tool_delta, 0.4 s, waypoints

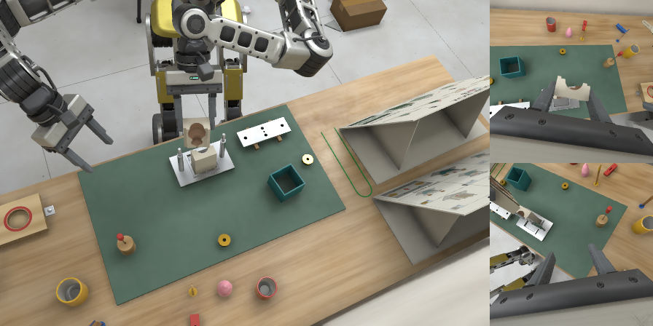R -236 767 396, 48 85 -20, -39 0 -92, 64. L -33 735 461, 7 81 -59, -99 0 -12, 56. Base. Camera 959, 9 89 45, 100 -10 0

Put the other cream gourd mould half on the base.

R499500501 L445496517520499473490 B500500500
